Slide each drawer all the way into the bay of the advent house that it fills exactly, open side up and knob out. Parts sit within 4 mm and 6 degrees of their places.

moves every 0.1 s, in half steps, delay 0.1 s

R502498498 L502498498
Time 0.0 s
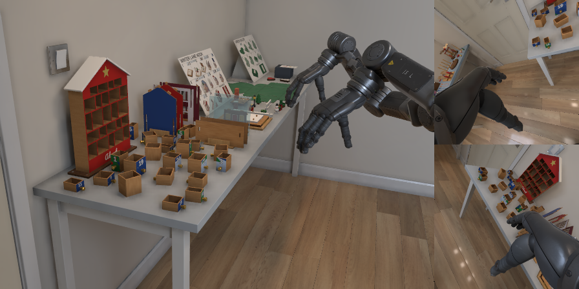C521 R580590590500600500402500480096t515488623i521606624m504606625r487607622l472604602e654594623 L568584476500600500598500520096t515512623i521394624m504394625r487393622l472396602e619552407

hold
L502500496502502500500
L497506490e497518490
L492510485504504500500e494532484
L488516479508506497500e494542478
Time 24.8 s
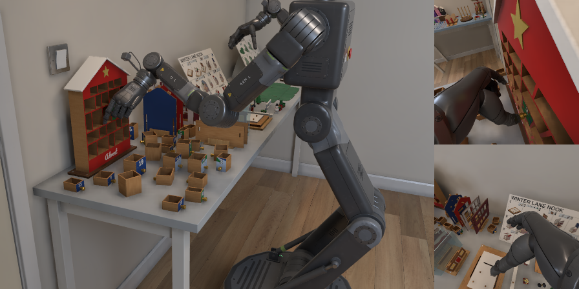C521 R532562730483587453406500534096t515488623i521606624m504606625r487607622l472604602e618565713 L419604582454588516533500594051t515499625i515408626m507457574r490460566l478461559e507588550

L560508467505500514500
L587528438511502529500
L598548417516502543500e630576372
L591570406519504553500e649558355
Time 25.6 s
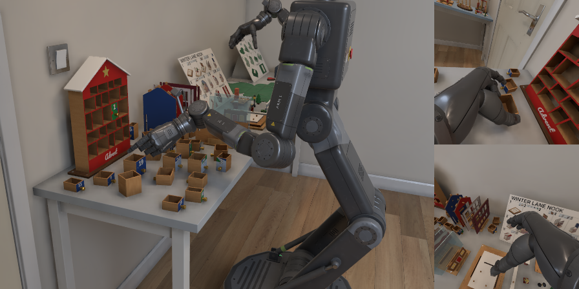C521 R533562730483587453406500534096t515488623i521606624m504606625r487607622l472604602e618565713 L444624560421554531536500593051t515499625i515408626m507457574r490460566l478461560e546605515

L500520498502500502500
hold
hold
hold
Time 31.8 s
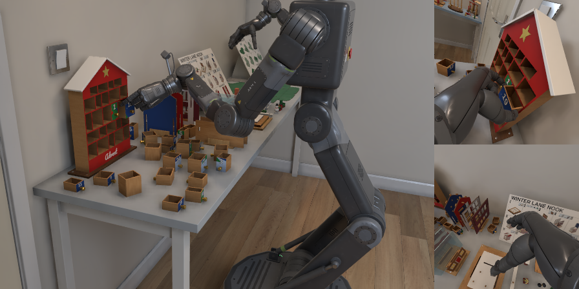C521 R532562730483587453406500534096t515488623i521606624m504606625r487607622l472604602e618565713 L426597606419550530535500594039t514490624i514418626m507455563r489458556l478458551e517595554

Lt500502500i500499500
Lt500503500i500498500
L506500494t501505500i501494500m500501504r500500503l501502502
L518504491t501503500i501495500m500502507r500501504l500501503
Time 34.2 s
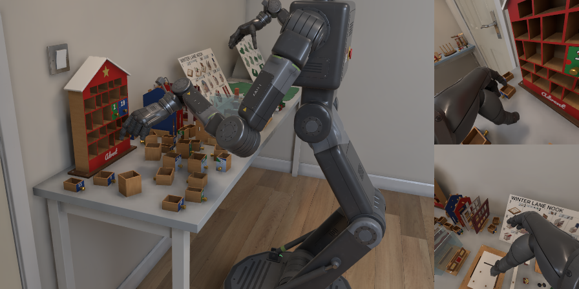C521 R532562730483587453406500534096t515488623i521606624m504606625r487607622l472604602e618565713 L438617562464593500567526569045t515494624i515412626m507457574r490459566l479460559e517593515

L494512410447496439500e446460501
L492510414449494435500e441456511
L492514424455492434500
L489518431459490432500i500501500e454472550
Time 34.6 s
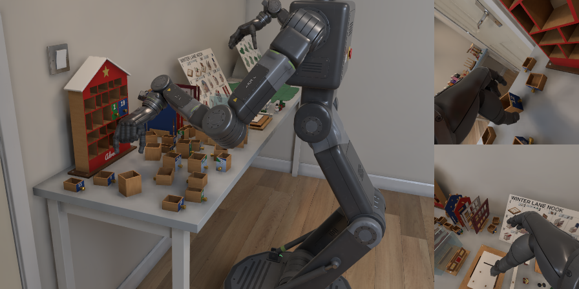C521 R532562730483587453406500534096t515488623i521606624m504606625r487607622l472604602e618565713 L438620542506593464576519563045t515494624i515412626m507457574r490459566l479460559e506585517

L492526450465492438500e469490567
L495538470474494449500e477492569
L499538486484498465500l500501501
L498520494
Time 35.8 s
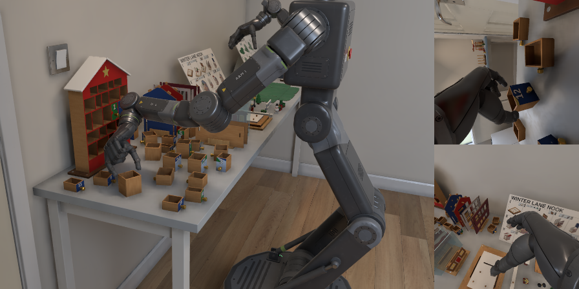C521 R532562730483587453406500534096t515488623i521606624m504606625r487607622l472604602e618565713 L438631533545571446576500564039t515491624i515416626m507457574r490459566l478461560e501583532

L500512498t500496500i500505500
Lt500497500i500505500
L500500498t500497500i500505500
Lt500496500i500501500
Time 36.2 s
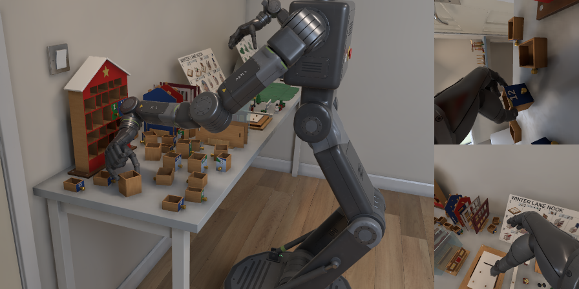C521 R532562730483587453406500534096t515488623i521606624m504606625r487607622l472604602e618565713 L438633533545571446576500564032t515487624i515422626m507457574r490459566l478461560e501584532

Lt500492499i500508499m500500499r500500499l501499499
Lt501482497i501518496m500500497r500500497l501500497
L500496498502502500500t502475495i503526494l501500497
L502480500502516494500m500500497r500500497l501500497
L502462502505536488500t502473494i503527493m500500497r500500497l501500497
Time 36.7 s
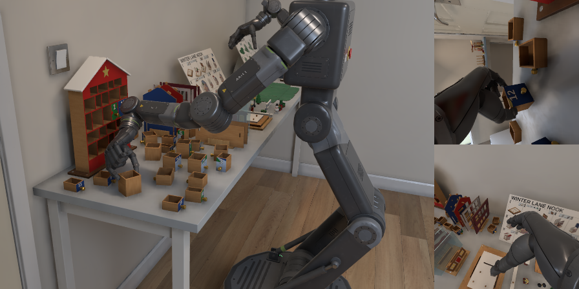C521 R532562730483587453406500534096t515488623i521606624m504606625r487607622l472604602e618565713 L438632533544571445579499561030t515485624i516424625m507457571r490460563l479461557e501584531

L504460508509558484500m500500497
L505466512513574481500m500500497r500500497l500500498
L507474516515582481500
L507476518517582483500m500500497r500499497l500499498e524486411
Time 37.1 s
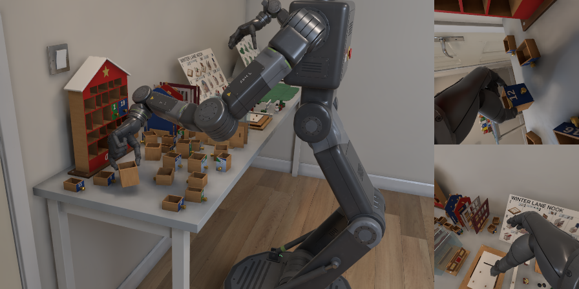C521 R532562730483587453406500534096t515488623i521606624m504606625r487607622l472604602e618565713 L438625535523571434597485517029t515484624i514424625m507457567r490460559l479461554e506585515

L507480522519582485500e522478411
L505480524521582487500
L503478526523584489500m500499498r500499498l500499499
L501474526524582491500
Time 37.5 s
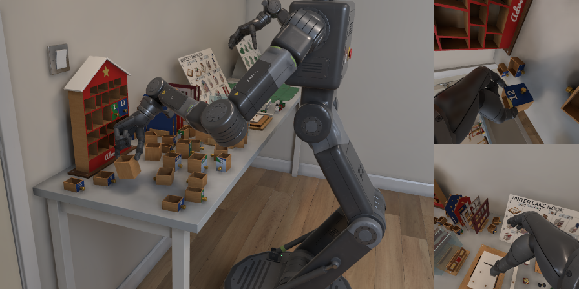C521 R532562730483586453406500534096t515488623i521606624m504606625r487607622l472604602e618565713 L438621541492579439588477459030t515484624i514424625m507456564r490459557l479460552e511580498

L501472528526582495500
L499468530528582501500t501474494m500499499r499499499l500499499
L496462532530582505500
L492458536529580511500
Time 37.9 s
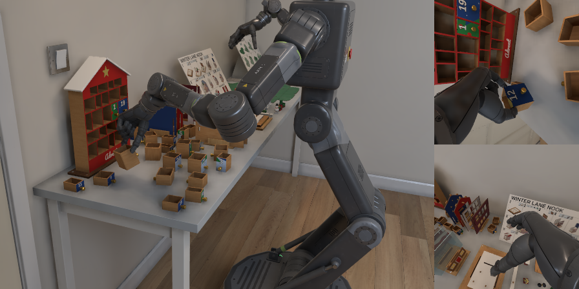C521 R532562730483587453406500534096t515488623i521606624m504606625r487607622l472604602e618565713 L438615548464587467549488414030t515484624i514424625m507455563r490458556l478458551e515569483

L488452539525576519500
L482446541523572525500
L470438547514568537500
L458436550508564546500
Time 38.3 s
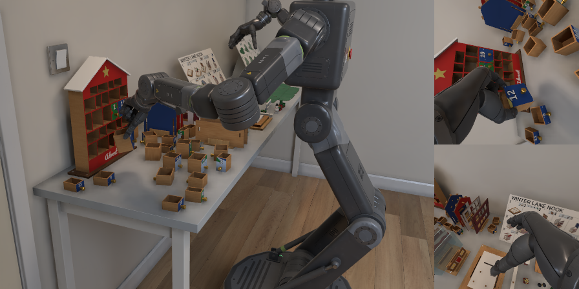C521 R532562730483587453406500534096t515488623i521606624m504606625r487607622l472604602e618565713 L434604558441581504500505400030t515484624i514424625m507455563r490458556l478458551e514561478

L448450548500550544500
L440470535496530532500
L457488522497514518500
L480496507
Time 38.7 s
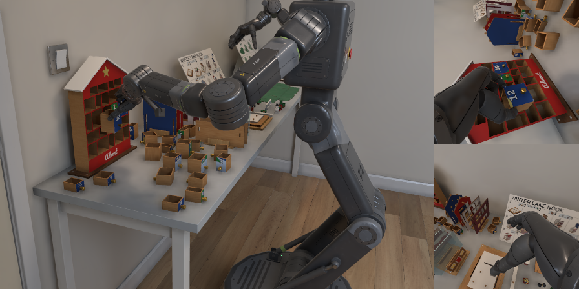C521 R532562730483587453406500534096t515488623i521606624m504606625r487607622l472604602e618565713 L423597567427565520474501403030t515484624i514424625m507455563r490458556l478458551e509565485

hold
hold
hold
Lt500474494r500499500
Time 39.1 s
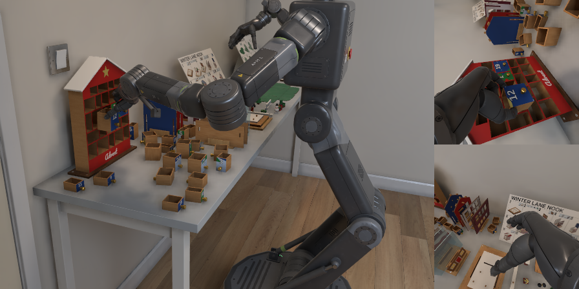C521 R532562730483587453406500534096t515488623i521606624m504606625r487607622l472604602e618565713 L423597567427565520474501403030t515484624i514424625m507455563r490458556l478458551e509565486

hold
L492502504498502502500
L482504507496502502500
L482504509496502502500
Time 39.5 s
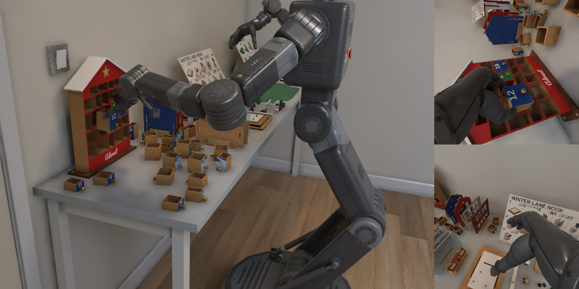C521 R532562730483587453406500534096t515488623i521606624m504606625r487607622l472604602e618565713 L421597568426565520473499404030t513484624i514424625m507455563r490457556l478458551e507566487

L486502509
L478500507496508494500
L464494504495516486500
L470490503497516486500
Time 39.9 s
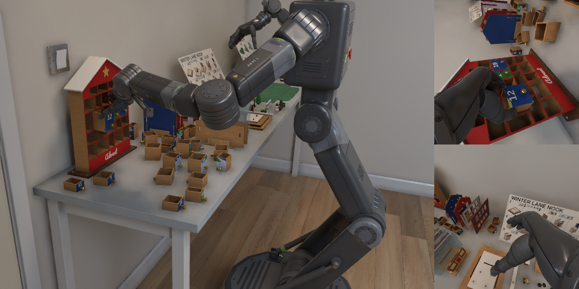C521 R532562730483587453406500534096t515488623i521606624m504606625r487607622l472604602e618565713 L416597569430568522468498405030t513485624i514424625m507455563r490457556l478458551e502566494

L486496501
hold
hold
hold
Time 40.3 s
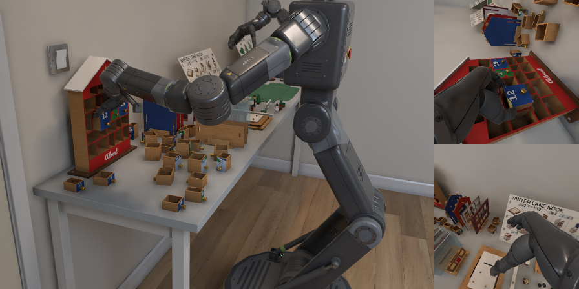C521 R532562730483587453406500534096t515488623i521606624m504606625r487607622l472604602e618565713 L414597570433570524464499407030t513485624i514424625m507455563r490457556l478458551e500565496

hold
hold
L502498500
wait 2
L490498504t501484497i503516497
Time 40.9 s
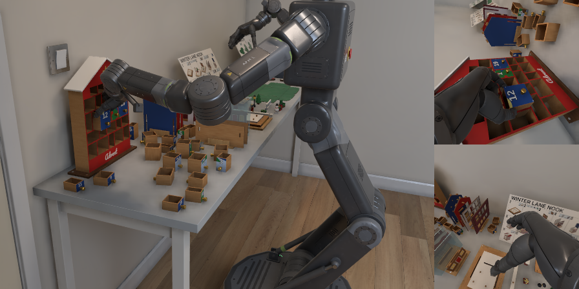C521 R532562730483587453406500534096t515488623i521606624m504606625r487607622l472604602e618565713 L414597570433570524464498407030t513485624i514424625m507455563r490457556l478458551e500565496

L482498507500500502500t500497500i500503500
L484498507t500501500i500499500
L492498504500500500500t499501500i499498500
Lt500501500i500498500
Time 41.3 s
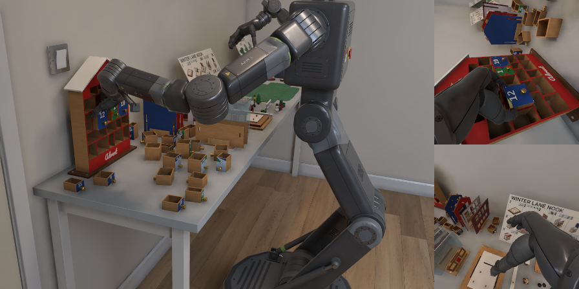C521 R532562730483587453406500534096t515488623i521606624m504606625r487607622l472604602e618565713 L412597571433570524464498407034t514487624i514422625m507455563r490457556l478458551e498565499

L504498498t500502500i500498500
L514500493t500506500i500493500m500501503r500502502l500501502
L530508491t500511500i500488500m500502507r500501504l500501503
L558526507t501509500i501489500m500502507r500503504l501503504
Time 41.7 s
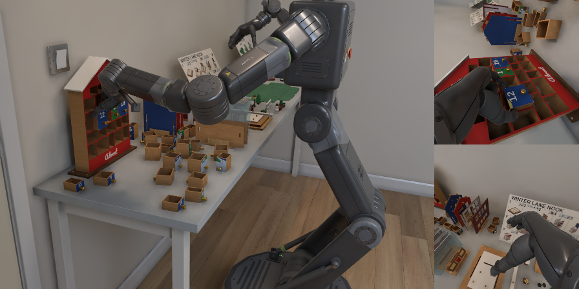C521 R532562730483587453406500534096t515488623i521606624m504606625r487607622l472604602e618565713 L413597571433570524464498407040t514491624i514417625m507456564r490458557l478459552e499565498

L575538528m500500506r500501505l501501505
L556534539t501501500m500500505r500500504
L522522537r500500504l500500503
L487510527r500500502
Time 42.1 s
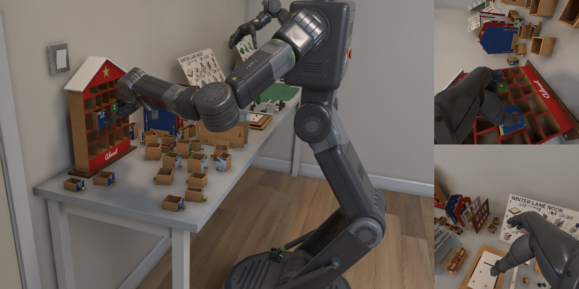C521 R532562730483587453406500534096t515488623i521606624m504606625r487607622l472604602e618565713 L425604576433570524464498407051t515499624i515408625m507457573r490459563l479460557e505568493

L469504519r500500502l500500502
L469500511r500500502
L478498507
L486498501
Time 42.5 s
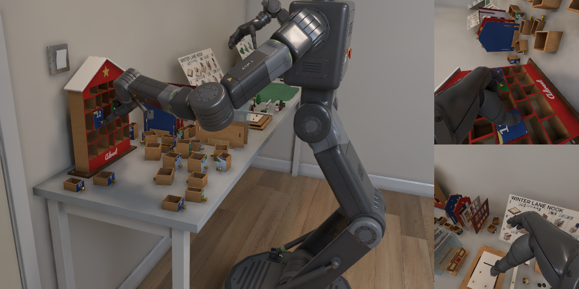C521 R532562730483587453406500534096t515488623i521606624m504606625r487607622l472604602e618565713 L419605580433570524464498407051t515498624i515408625m507457574r490460566l478461559e501570500

L498498500
L527502489
L557508481e532494450
L591522474500498500500e550492428
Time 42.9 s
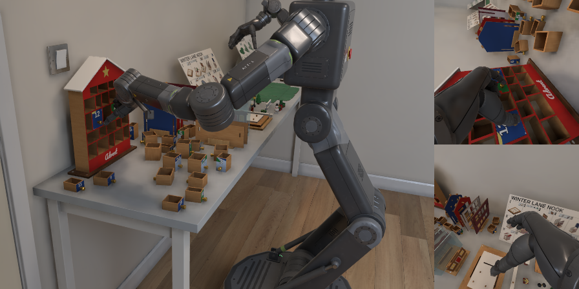C521 R532562730483587453406500534096t515488623i521606624m504606625r487607622l472604602e618565713 L424606579433570524465498407051t515498624i515408625m507457574r490460566l478461560e504570496

L613536475
L629546480502496498500
L629542484
L629538488500496498500
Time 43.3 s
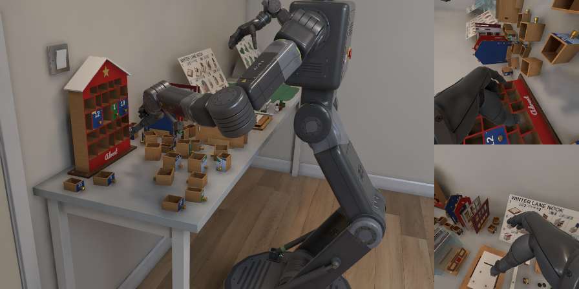C521 R532562730483587453406500534096t515488623i521606624m504606625r487607622l472604602e618565713 L445613575433570523467499406051t515498624i515408625m507457574r490460566l478461560e513569484

L631534490
L633528490502496500500
L631522490502496500500e586514466
L629522490e597524475
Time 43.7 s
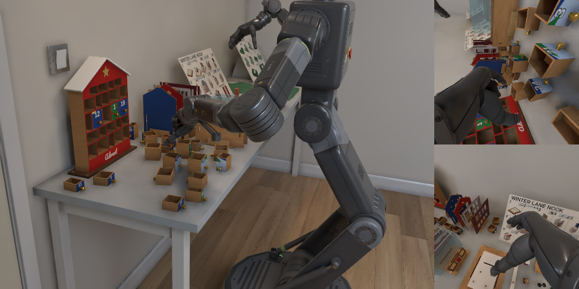C521 R532562730483587453406500534096t515488623i521606624m504606625r487607622l472604602e618565713 L472619573432570522469499405051t515498624i515408625m507457574r490460566l478461560e527567474

L621526492500496498500e601528485
L584536494
L546544496
L514534497500498500500
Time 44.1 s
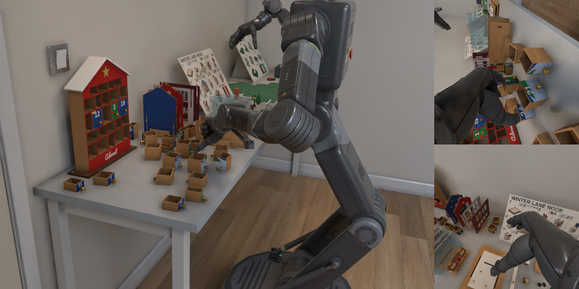C521 R533562730483587453406500534096t515488623i521606624m504606625r487607622l472604602e618565713 L494626572432570520471500404051t515498624i515408625m507457574r490460566l478461560e548573470

hold
hold
L498500500
hold
L498506500t500495500i500506500
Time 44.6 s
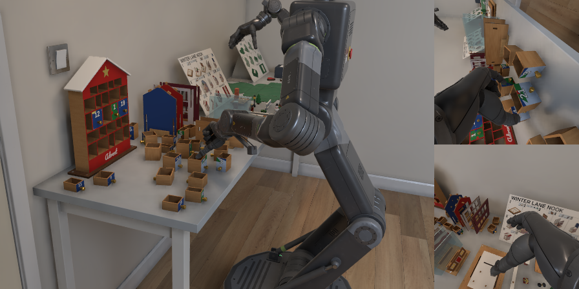C521 R532562730483587453406500534096t515488623i521606624m504606625r487607622l472604602e618565713 L495628572432570520472500404051t515498624i515408625m507457574r490460566l478461560e549574471

L496516500
L494524500t500495500i500506500
L496528500500500498500t500495500i500506500
L496524500i500505500
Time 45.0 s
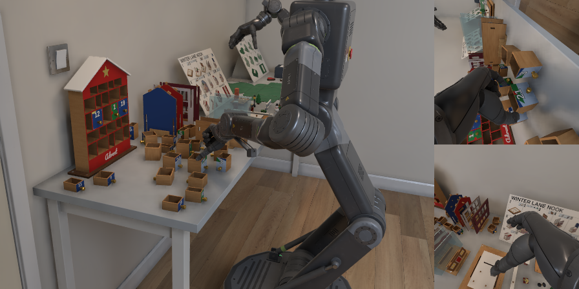C521 R533562730483587453406500534096t515488623i521606624m504606625r487607622l472604602e618565713 L494632572432570520472500404042t515493624i515415625m507457574r490460566l478461560e549575472

L498518500t500496500i500505500
L498510500t499500500i500501500
Lt501490500i501510500m500500499r500500499l501500499
Lt502480498i502519497m500500497r500500497l501500497
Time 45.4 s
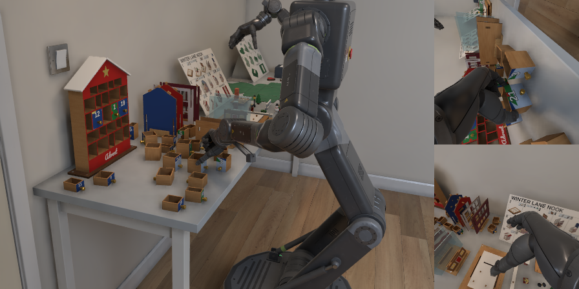C521 R533562730483587453406500534096t515488623i521606624m504606625r487607622l472604602e618565713 L494635572432571520472500404039t514491624i515418625m507457574r490460566l478461560e549576473

Lt503473496i503526495
Lt502474496m500500497r500500497l501500497
Lt502472495i502526494m500500497r500500497l501500498
L496484498m500500497l500500498
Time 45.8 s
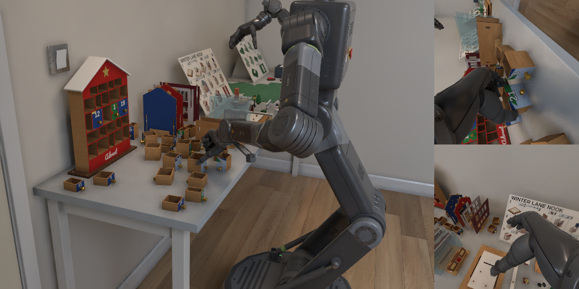C521 R533562730483587453406500534096t515488623i521606624m504606625r487607622l472604602e618565713 L494635572432571520472500404036t515489624i516420625m507457570r490460562l479460556e549576473

L490456498m500500497r500500497l500500498
L468426494500500502500
L438412489500500504500m500500497r500499497l500499498
L407418483502500506500
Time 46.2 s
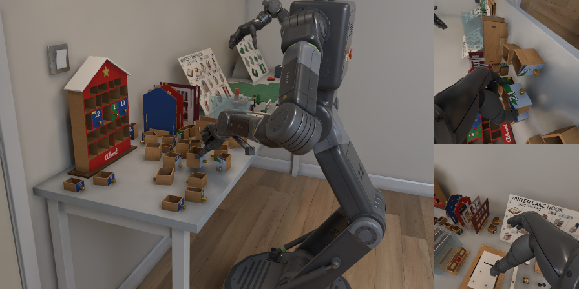C521 R533562730483587453406500534096t515488623i521606624m504606625r487607622l472604602e618565713 L492627572432571520472500404036t515489624i514420625m507457567r490460560l479460554e546573471

L385440482e418442494
L371470482502500504500m500499498r500499498l500499498e422456508
L365496483502500506500e427476520
L366516488502500506500e434496533
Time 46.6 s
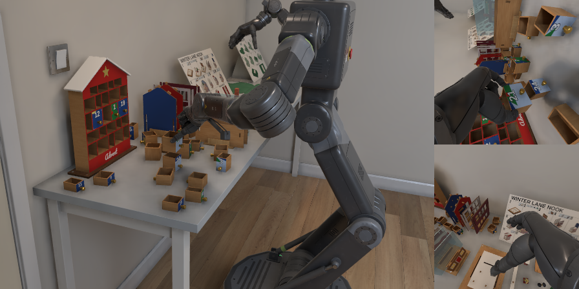C521 R532562730483587453406500534096t515488623i521606624m504606625r487607622l472604602e618565713 L470615568430568520472500404036t515489624i514420625m507456564r490459557l478459552e530562469

L366532493502500504500m500499499r499499499e440520545
L370534506502500504500e445540559
L373534518502500504500
L389522525
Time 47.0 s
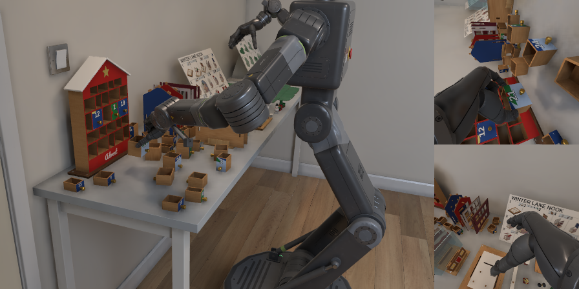C521 R532562730483587453406500534096t515488623i521606624m504606625r487607622l472604602e618565713 L440621568427565521472500404036t515489624i514420625m507455563r490458556l478459551e515568482

L413510526
L445502519
L475498511
hold
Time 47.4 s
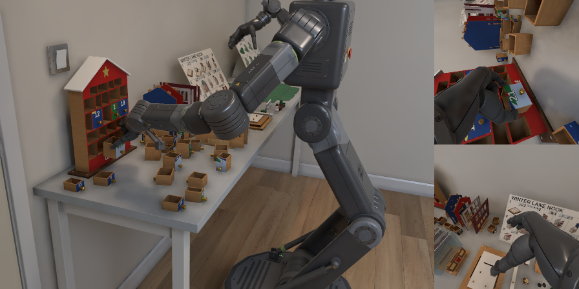C521 R532562730483587453406500534096t515488623i521606624m504606625r487607622l472604602e618565713 L424623572427565522472500404036t515489624i514420625m507455563r490458556l478459551e509573493

Lt500473495i504527494r500499500
hold
hold
hold
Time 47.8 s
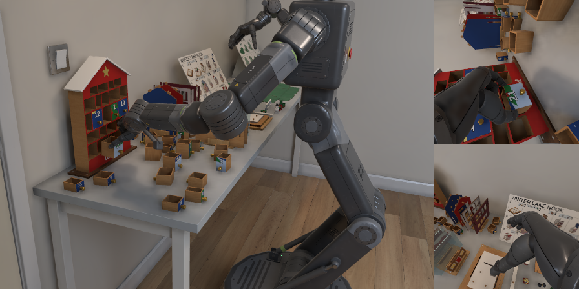C521 R532562730483587453406500534096t515488623i521606624m504606625r487607622l472604602e618565713 L424623572427565521472500404036t514489624i515420625m507455563r490457556l478459551e509573493

L500500498
hold
hold
Lt503473495
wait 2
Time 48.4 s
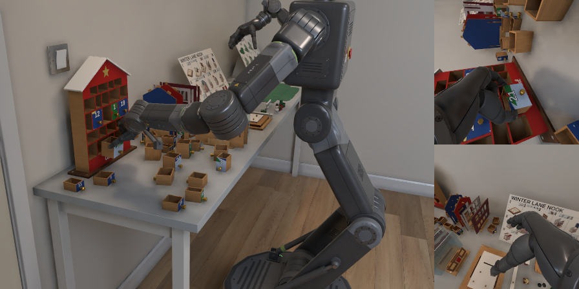C521 R532562730483587453406500534096t515488623i521606624m504606625r487607622l472604602e618565713 L424623572427565521472500404036t514489624i516420625m507455563r490457556l478459551e509573493

L492496500502498500500
L486496503504496500500
L486498505
L488502507502500498500
